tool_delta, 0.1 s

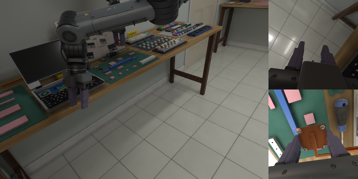R -122 337 1068, 0 100 0, -64 0 77, 59. L -241 377 498, -12 95 -29, -92 0 39, 41. Base. Camera 446, -5 55 83, 100 8 0

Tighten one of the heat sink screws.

R500500500500500500494 L500500500500500500500 B501498571
